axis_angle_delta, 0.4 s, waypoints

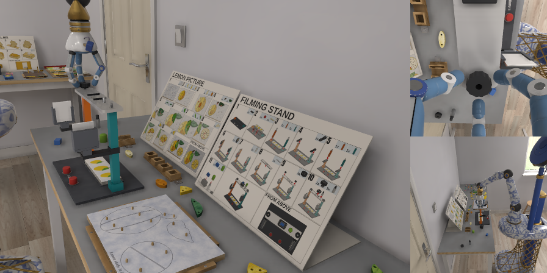R 420 -172 269, 0 1 -100, -88 48 0, 43, tips 0 -30 146, 26 15 147, -25 15 146. Base. Camera 167 -1270 476, 51 79 -33, 85 -53 4

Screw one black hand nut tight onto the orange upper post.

position: 0.0 -0.2 -0.1; rotation: 0.00 -0.01 -1.00 2.1; gripper: 3.2; thumb: 0.0 0.7 0.0; index: -0.6 -0.4 0.0; middle: 0.5 -0.3 0.0
base: 0.0 0.0 0.0
